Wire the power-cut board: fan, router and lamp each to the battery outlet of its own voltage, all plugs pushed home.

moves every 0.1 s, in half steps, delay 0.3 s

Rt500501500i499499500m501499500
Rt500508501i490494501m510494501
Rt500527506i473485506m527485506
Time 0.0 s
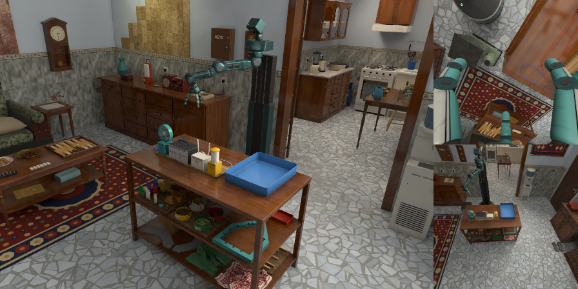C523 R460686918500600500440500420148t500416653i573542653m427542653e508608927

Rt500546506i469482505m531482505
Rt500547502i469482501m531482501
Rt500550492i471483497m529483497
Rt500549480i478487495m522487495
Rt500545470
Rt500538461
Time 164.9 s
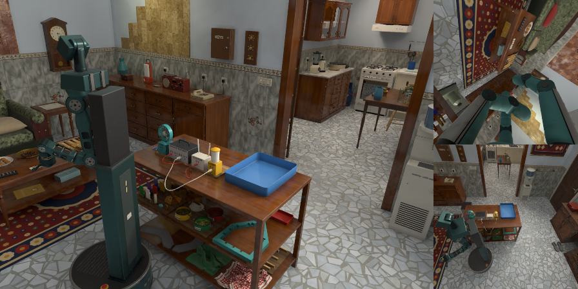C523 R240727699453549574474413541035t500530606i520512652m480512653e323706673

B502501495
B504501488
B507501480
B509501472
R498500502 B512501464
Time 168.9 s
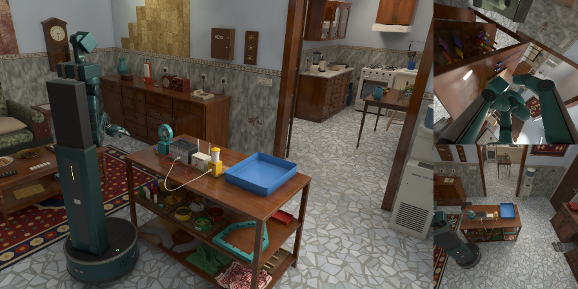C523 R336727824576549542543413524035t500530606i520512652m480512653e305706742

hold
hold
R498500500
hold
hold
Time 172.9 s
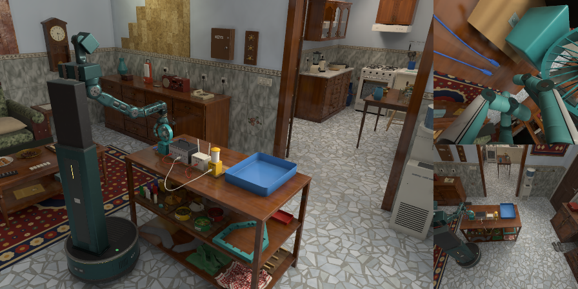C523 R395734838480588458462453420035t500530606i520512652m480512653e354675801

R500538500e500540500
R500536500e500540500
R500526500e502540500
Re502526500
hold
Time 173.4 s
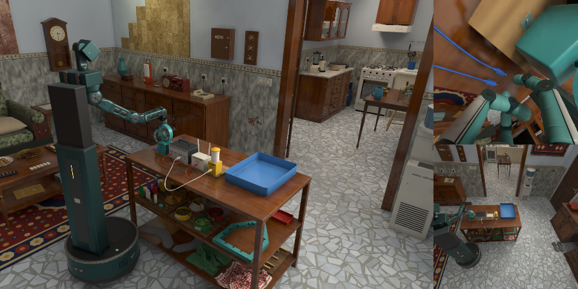C523 R395746838480588458462453420035t500530606i520512652m480512653e354686801

hold
hold
hold
R496516501500502502500
R494530499
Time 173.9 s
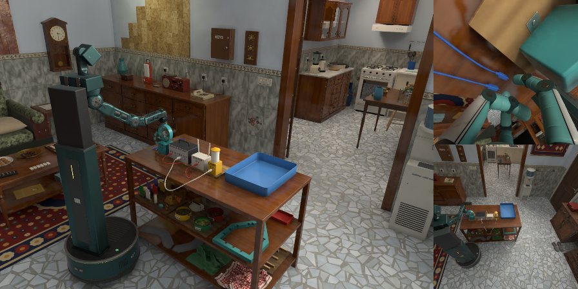C523 R395748838480588458462453420035t500530606i520512652m480512653e354689801

R494534497
R496532499
R496526501
R498522500
R500516500
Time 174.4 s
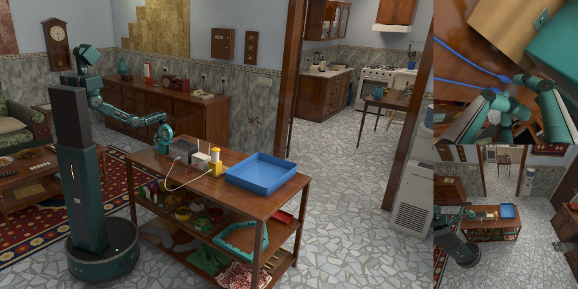C523 R394754837479588458462453421035t500530606i520512652m480512653e353690801

R500512500
hold
R500502500
hold
hold
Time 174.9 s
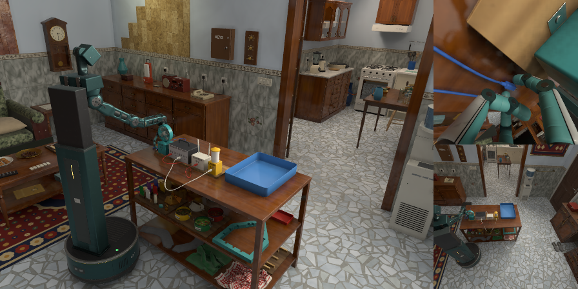C523 R394758837479588458462453421035t500530606i520512652m480512653e353689801

Ri492495500m508495500
Ri477487489m523487489
Ri476486486m524486486
Ri475486482m525486482
Ri476486481m524486481
hold
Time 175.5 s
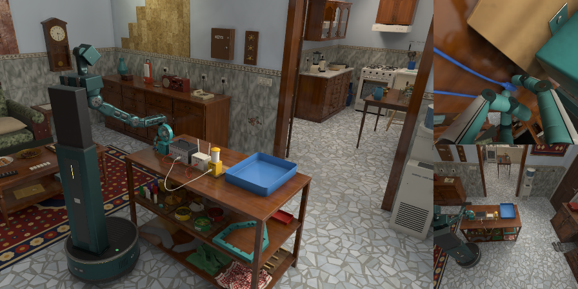C523 R394758837479588458462453421021t500530606i511507650m488507650e353689801

R500500500
hold
hold
R500496500
R500484500e500484500
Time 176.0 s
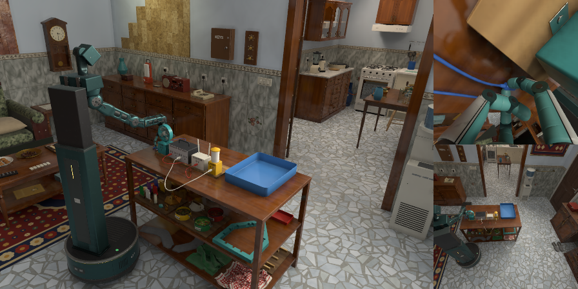C523 R394758837479588458462453421020t500530606i511506649m489507650e353689801

R500468500e500466500
R500452500e500456500
R500444500e498458498
R500450500e498458500
R500456500e500458500
R500458500e500458500
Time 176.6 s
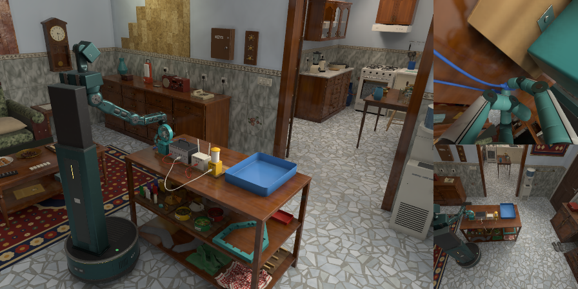C523 R394750837479588458462453421020t500530606i511506649m489507650e353682801

R500460500e500458500
R498470500e500456502
R498484500e500468502
R500496500
hold
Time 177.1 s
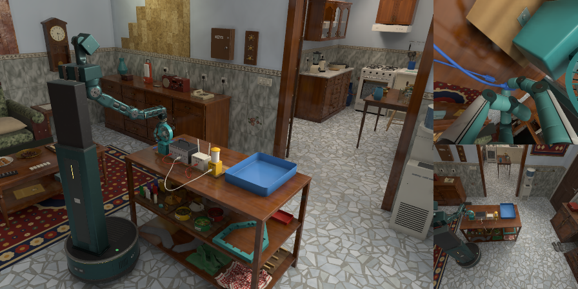C523 R394738837479588458462453421020t500530606i511506649m489507650e353670801

hold
hold
R491498495500486502500
R483498490501468504500
R474500485501450506500
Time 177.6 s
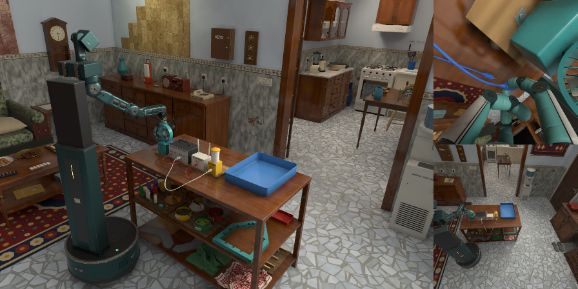C523 R394738837479588458462453421020t500530606i511506649m489507650e354669801

R469498482499438508500
R467498478497430510500
R468500474497426508500
R468500470497426506500
R469500466494426503500
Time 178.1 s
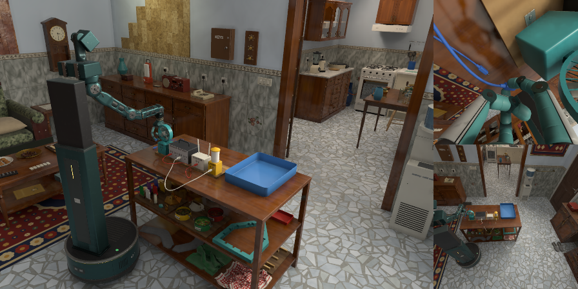C523 R389738834493588452497452412020t500530606i511506649m489507650e347678797

R472500459497428492500
R473502451502430482500
R476502443507432475500
R481500438509432475500
R490500439507432477500
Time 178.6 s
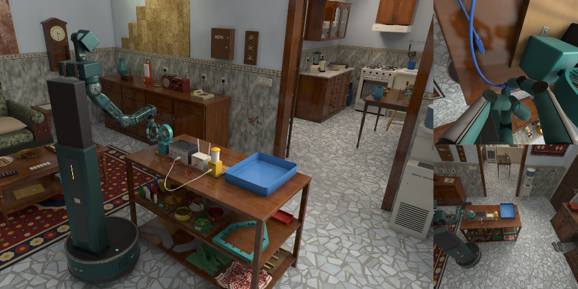C523 R382738825525586456551449431020t500530606i511506649m489507650e333692786

R498500444501430480500
R505502451491432479500
R508504456479434479500
R513504460471434480500
R517504461465436481500
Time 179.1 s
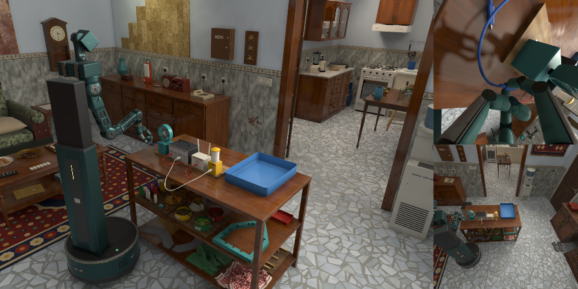C523 R379738811561578488572439468020t500530606i511506649m489507650e315703763

R523502464464436485500
R530502466462436491500
R539500464465434499500
R546500467469436506500
R547498473471444508500
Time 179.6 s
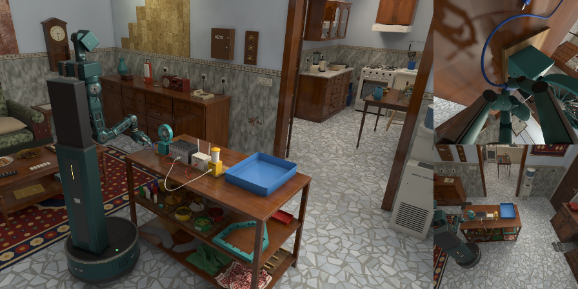C523 R385738800573567511560428534020t500530606i511506649m489507650e308704755

R540498480471454508500
R531498488477466507500
R523498491482476504500
R511500494490488501500
R504500499496496501500
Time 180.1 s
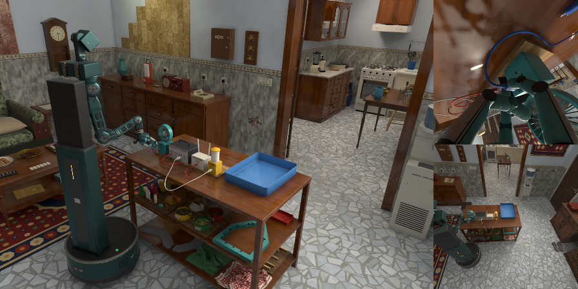C523 R395738794561576524540444573020t500530606i511506649m489507650e315703758

hold
hold
hold
hold
hold
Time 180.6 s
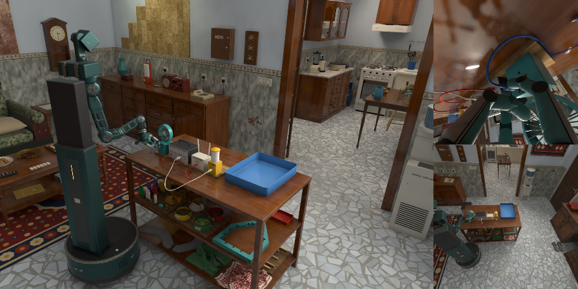C523 R397738793557578525535449579020t500530606i511506649m489507650e317703759

hold
hold
hold
hold
hold
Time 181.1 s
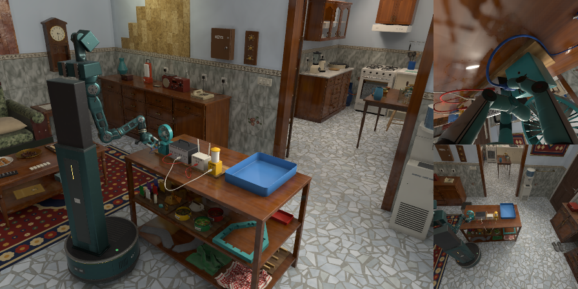C523 R397738793558578525535449579020t500530606i511506649m489507650e317703759

hold
hold
hold
hold
hold
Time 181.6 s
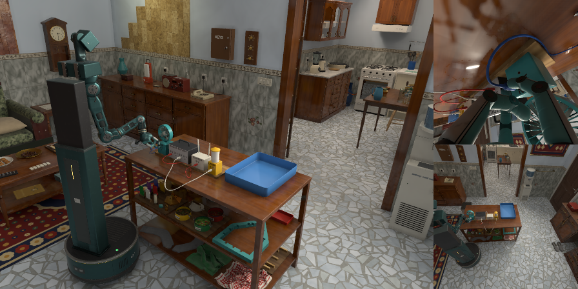C523 R397738793558578525535449579020t500530606i511506649m489507650e317703759

hold
R498508502
R499516504498502502500
R497524508497504505500
R499528510495504507500
R499528510495504509500
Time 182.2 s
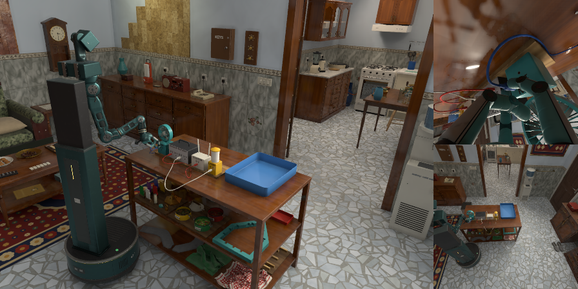C523 R397740793557578524535450579020t500530606i511506649m489507650e317703759

R501522508497504506500
R503514508499502504500
R505508507499500504500
R503504506
hold
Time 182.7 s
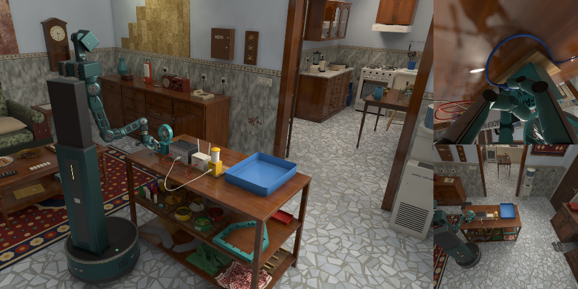C523 R397746796554582519541455579020t500530606i511506649m489507650e320702761

hold
hold
hold
R502500502502500498500
R503500504
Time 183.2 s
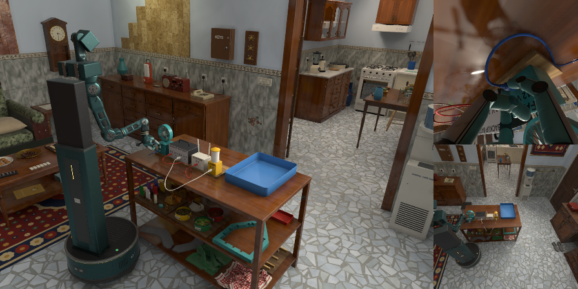C523 R397747796552583519541456579020t500530606i511506649m489507650e321702762

R505500505
R505500507
R507500509
R507500509
R507498509
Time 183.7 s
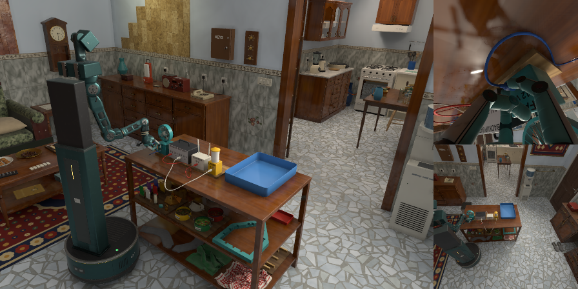C523 R398747797553582520541455579020t500530606i511506649m489507650e321702763

R510498511
R512500513
R512500513
R514498514
R514498516502498498500
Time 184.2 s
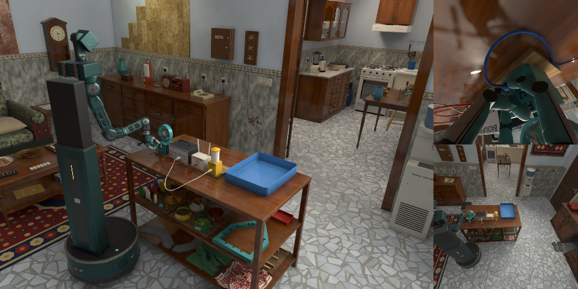C523 R399747799553583519541455579020t500530606i511506649m489507650e323701764

R516500516
R517500518
R517498522
R519498522
R519498522
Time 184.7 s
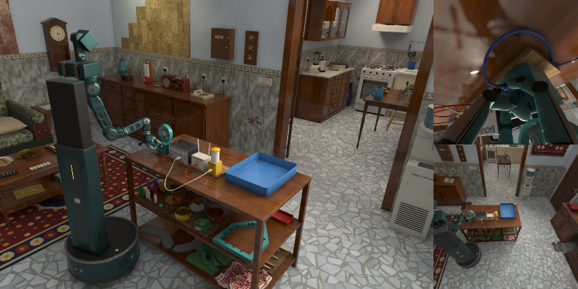C523 R400747800553583519541455579020t500530606i510506649m488507650e324701765

hold
hold
R507498505
R495498493
R495498493
R495500495
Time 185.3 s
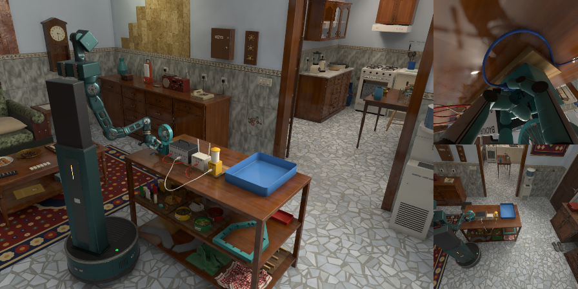C523 R400747800553583520541455579020t500530606i510506649m488507649e324701765

hold
hold
Ri509505498m491505498
Ri512507497m488507497
Ri512507497m488507497
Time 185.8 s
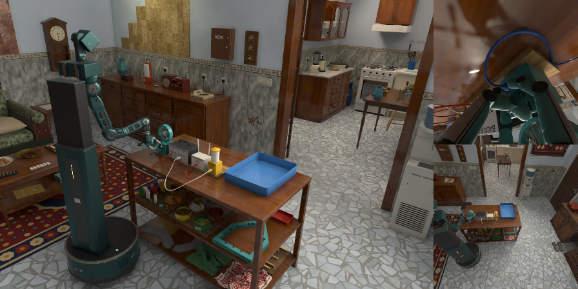C523 R400747799554582521540454579020t500530606i510506649m488507650e322702764

Ri514508500m487507500
Ri505503504m497502504
R500500500i499500505m502499505
Ri495497505m505497504
hold
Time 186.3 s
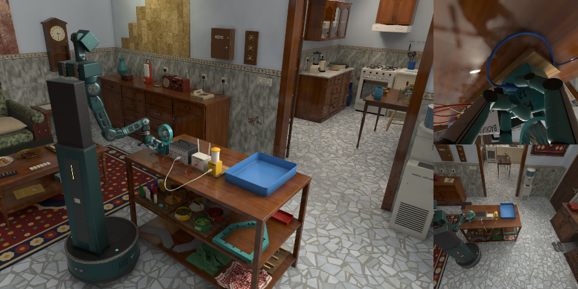C523 R399747799553582520540454579043t500530606i526515648m474515649e322702763

Rm503498501
Ri499499501
hold
hold
R491484493503498495500
